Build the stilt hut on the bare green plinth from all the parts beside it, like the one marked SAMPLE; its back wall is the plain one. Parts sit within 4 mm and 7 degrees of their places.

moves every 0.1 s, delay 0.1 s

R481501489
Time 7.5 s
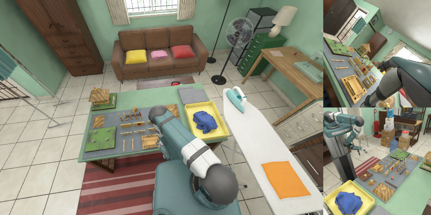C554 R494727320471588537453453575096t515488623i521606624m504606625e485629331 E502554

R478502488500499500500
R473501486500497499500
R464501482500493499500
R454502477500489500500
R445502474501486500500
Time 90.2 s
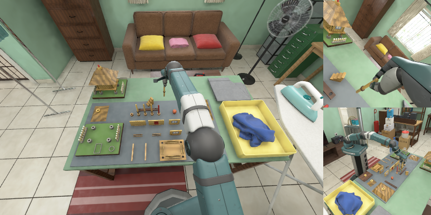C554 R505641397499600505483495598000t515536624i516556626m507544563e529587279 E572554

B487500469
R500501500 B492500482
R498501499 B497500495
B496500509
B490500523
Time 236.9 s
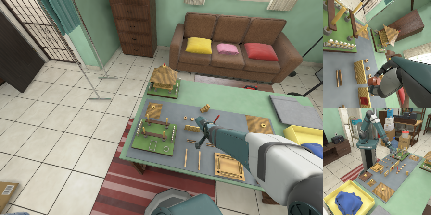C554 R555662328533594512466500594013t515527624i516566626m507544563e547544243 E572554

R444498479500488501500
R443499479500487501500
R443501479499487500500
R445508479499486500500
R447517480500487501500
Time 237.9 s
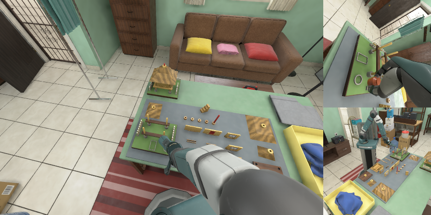C554 R509678310526594522433501574013t515527624i516566626m507544563e529546245 E572554

R495520498
R498510499t503516496i501485496m500501499
R499505499t503510497i500491497
Rt502509498i500493498
hold
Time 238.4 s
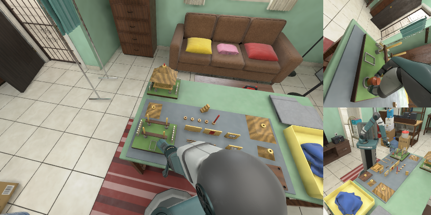C554 R507686310525594523432500573014t517527624i515566625m507545562e525552253 E572554

R500501500t500508498
Ri501491498
Rt499509498
R500502500i501490498
Rt500510498
R500503499500499499500t500510498i502489497
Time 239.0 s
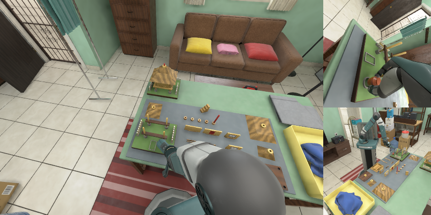C554 R507686310525594523432500573014t516527624i515567626m507545562e525553253 E572554

R500504499
R499505499500499499500t500511498
R499505500500499499500t500512497i502489497
R500506500
R500507500t500513497i502488497
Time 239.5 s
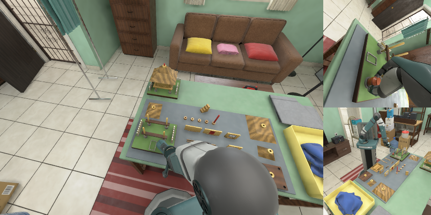C554 R507688310526594524430501572014t516526624i515566625m507545562e524554254 E572554

R500506500
R500504500
hold
hold
Rt500506499i500494499
Rt500499500i500499500
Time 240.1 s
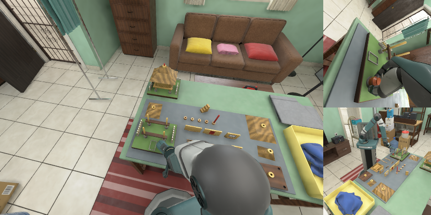C554 R507689310526594524430501572014t515527624i516566625m507545562e524555256 E572554

Rt500498500i500502500
Rt500496500i501504500
Rt500491500i500509500m500499503
Ri500508500m500498507
Rt500495500m500498508
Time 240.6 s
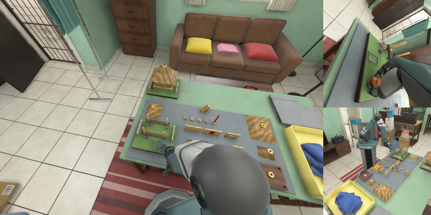C554 R507689310526594524430501572022t515522625i516571626m507545563e524555256 E572554

Rt500499500m500499507
Rm500500505
hold
R500498500m500501502
R500492500
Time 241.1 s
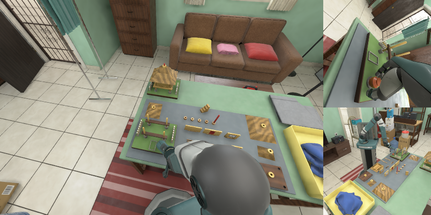C554 R507689310526594524430501572028t515517625i516577626m507543573e524555256 E572554

R500484498
R500476494500499500500
R500474486
R500477476500498500500
R500483473500497500500
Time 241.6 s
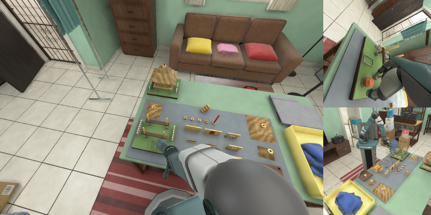C554 R507680307526594524430501571028t515517625i516577626m507544574e526548247 E572554

R499489478
R499495487
hold
R500501499
R500501500
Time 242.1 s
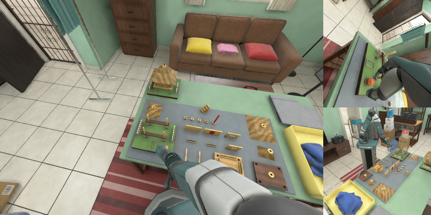C554 R506674298525594525428501569028t515517625i516577626m507544574e528543238 E572554

hold
Rt500498500i499503500m500500501
Rt500486501i500517498m499504513
Rt500467496i502533493m498524534
Rt500455486i505540487m497564537
Rt500462482i505534485m499578520
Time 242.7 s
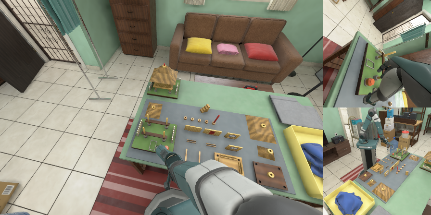C554 R506674298525594525428501569068t515495624i516601622m505556600e528543238 E572554

Rt499478486i504522487m500558501
Rt500492493
Rt500497496i501504497m500511495
hold
B500500497
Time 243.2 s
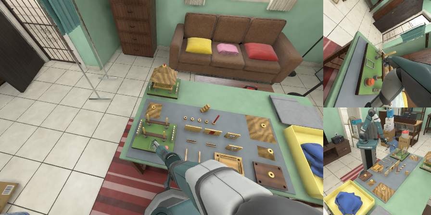C554 R506674298525594525428501569096t515464607i521630607m504628609e528543238 E572554

B500500488
B500500475
R501501500 B500500461
B500500448
B500500438
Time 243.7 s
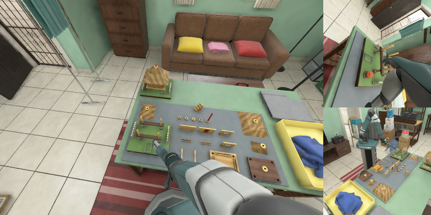C554 R507674298525594525428501569096t515464606i521630607m504630608e527543238 E572554

B500500430
R501501500 B500500424
B500500420
B500500419
B500500421
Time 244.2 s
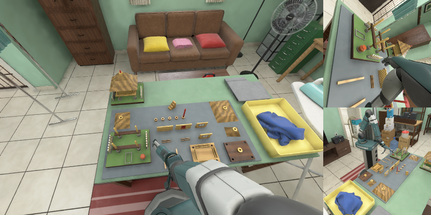C554 R507674298525594525428501569096t515464606i521630607m504630608e527542238 E572554

B500500425
B500500432
B500500442
B500500452
R499501500 B500500464
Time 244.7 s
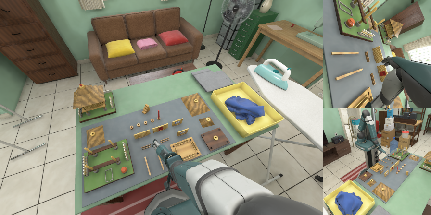C554 R507674298525594525428501569096t515464606i521630607m504630608e527542238 E571554

B500500477
B502500490
B511500495
R500501500 B526500493
B541500487
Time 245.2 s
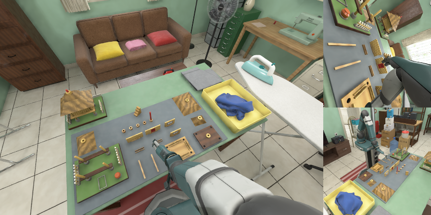C554 R507674298526593525428501569096t515464606i521630607m504630608e528542238 E572554

B549499483
B548499483
B538500488
B521500494
hold
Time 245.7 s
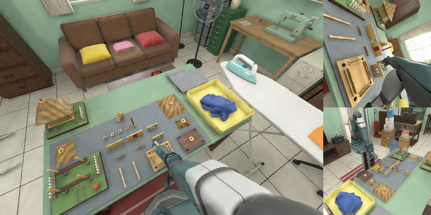C554 R506674298525594525428501569096t515464606i521630607m504630608e526543238 E571554

hold
hold
hold
hold
hold
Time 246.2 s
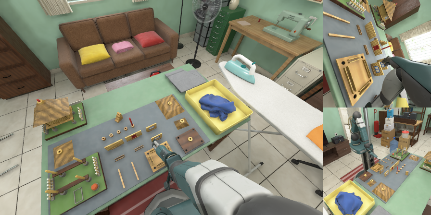C554 R506674298525594525428501569096t515464606i521630607m504630608e528542238 E571554

R498502500499501501500t500504505i500495504m500495504
R496503501498503503500
R491505501496507506500i500495504m500495504
R487508501494510508500t500503503i500496504m500496504
R484509502493512510500t500503502i500497503m500497503
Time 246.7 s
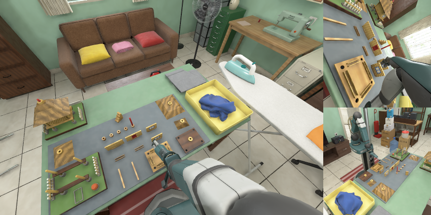C554 R504675298521596519432500574096t515468611i521624611m504625613e527543239 E572554

R482510503493513511500t500502501i500500499m500499500
R483512502493513510500t500503501i500497501m500498500
R485515502494511509500t500501501i500499501m500499501
R489523501496508507500t500502501i500498502m500499501
R493530500497505504500t500506504i500495503m500497502
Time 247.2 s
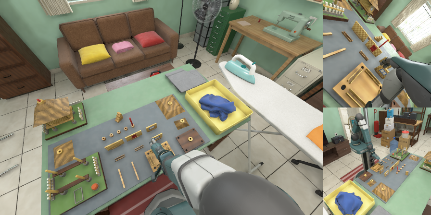C554 R495682299507600504450500586096t515472613i521621614m504622615e523547245 E572554

R497527500t500512506i500491504m500494502
R499519500500501501500t500498499i500501500m500501500
R500510499i500505498
R500505499i500506497
R500502500t500497498
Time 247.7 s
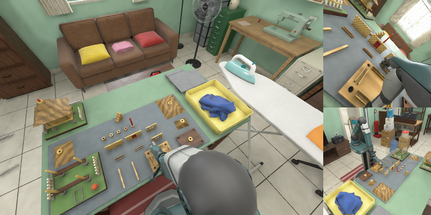C554 R494691299504600502453500588096t515473614i521620615m504622616e518555253 E572554

hold
hold
R500507500
R500513501
R501516501
R501513500
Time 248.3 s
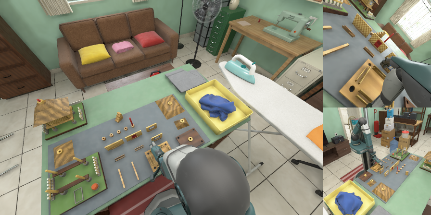C554 R494694299504600503453500588096t515471613i521622614m504622615e517557255 E572554

R500508499
hold
hold
Rt501504502i500494504m500494504
Rt501512507i500488508m500488508
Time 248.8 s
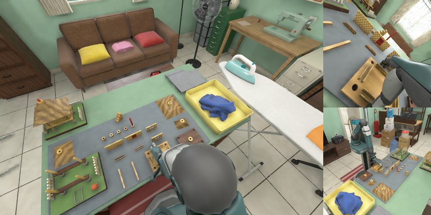C554 R494697299504600503453500588096t515472613i521621614m504622615e516560257 E572554

Rt500512507i500488508m500488508
Rt500509506i500488507m500488506
Rt500505502i500497500m500500498
R501503499t501515504i500489502m500496498
Rt501529507i499482504m500492500
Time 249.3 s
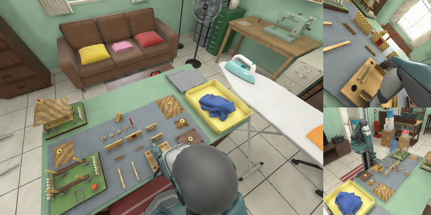C554 R494697299504600503453500588096t515477618i521614620m504613622e516559257 E572554

Rt502531507i499479505m500489502
Rt501532506i499476506m500486503
Rm500486503
Rt501532507
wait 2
R501496500
R502490501
R506479506500502500500
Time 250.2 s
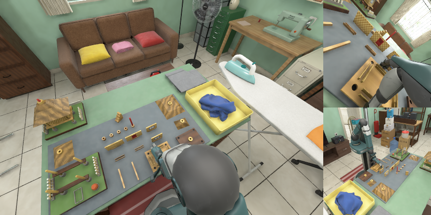C554 R494696299504600503453500588096t516479618i521612620m504612622e517559257 E572554

R512470511500504500500
R519463516500506500500
R525460520500507500500
R527458522500508500500
R528458522500508500500
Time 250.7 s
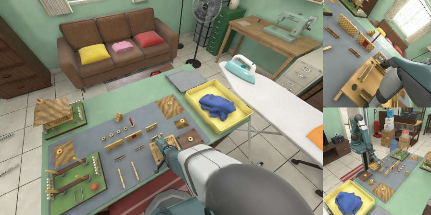C554 R502679306505600502461500592096t516479618i521612620m504612622e525548247 E572554

R528458522500508500500t499532506i500477506
R528459522500508499500
R526462521500507499500
R522468518500505499500
R516477513500504500500
